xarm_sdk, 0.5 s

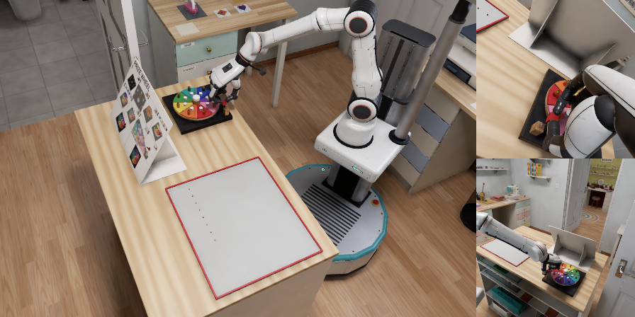R 350 -490 85, 3 -2 -100, 89 -46 4, 3, tips 25 48 155, 27 81 156, 10 64 89, -14 61 79, -31 60 72. Base. Camera 1360 394 1267, -52 -40 -75, -65 75 5
arm.set_servo_cartesian([349.6, -490.4, 84.7, 177.8, 0.4, 62.7])
arm.set_gripper_position(20)
arm.move_thumb(25.1, 47.9, 154.6)
arm.move_index(26.7, 81.1, 156.5)
arm.move_middle(9.5, 63.8, 89.4)
arm.move_ring(-14.0, 61.1, 79.4)
arm.move_little(-31.3, 59.6, 71.9)
base.move(0.0, 0.0, 0.0)

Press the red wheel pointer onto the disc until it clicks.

arm.set_servo_cartesian([347.1, -485.2, 84.7, 177.8, 0.2, 63.4])
arm.set_gripper_position(0)
arm.move_thumb(27.2, 62.2, 148.3)
arm.move_index(28.1, 68.4, 149.6)
arm.move_middle(9.5, 63.9, 89.5)
arm.move_ring(-14.2, 61.3, 78.9)
arm.move_little(-30.3, 58.8, 72.4)
base.move(0.2, 0.0, 0.0)
